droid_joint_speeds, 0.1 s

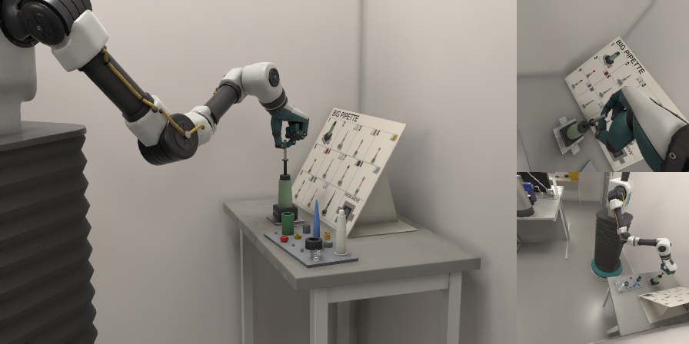R joints 32 18 83 9 -74 12, 607 -384 189, 8 -1 -100, 96 -25 8, 0, tips 17 36 106, 19 54 108, 6 44 64, -10 41 58, -22 41 53. Torso joints 388. Base. Camera -945 -1038 468, 89 42 -20, 43 -90 -1

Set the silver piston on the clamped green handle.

[-0.01, -0.02, -0.02, -0.02, 0.03, 0.00, 1.00, 0.000, 0.000, 0.000, 0.000, 0.000, 0.000, 0.000, 0.000, 0.000, 0.000, 0.000, 0.000, 0.000, 0.000, 0.000, 0.000, 0.000, 0.000, 0.00]
